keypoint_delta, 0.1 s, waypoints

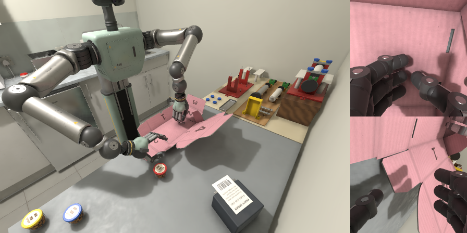R -91 549 507, 72 50 48, 15 -79 60, 65, tips 0 -42 145, 23 40 147, 0 40 147, -23 40 147. L 17 584 757, 4 100 5, 68 -6 73, 4, tips 0 12 145, 23 -9 146, 0 -9 147, -23 -9 146. Base. Camera 613, -2 59 80, 100 4 0

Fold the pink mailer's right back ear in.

R504508497502503497501496503t500499500i500500500m500500500r500500500 L500516500502499502496499495t500500500i500499500m500499500r500499500 B500500500
